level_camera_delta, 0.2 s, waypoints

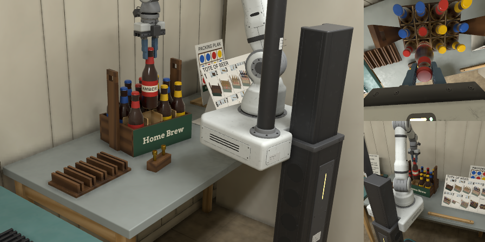R -110 364 1646, 0 100 0, 74 0 67, 31. Base. Camera 733, 1 35 94, 100 -2 0

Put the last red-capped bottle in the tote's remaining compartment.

R501507500500500500469 B500500500
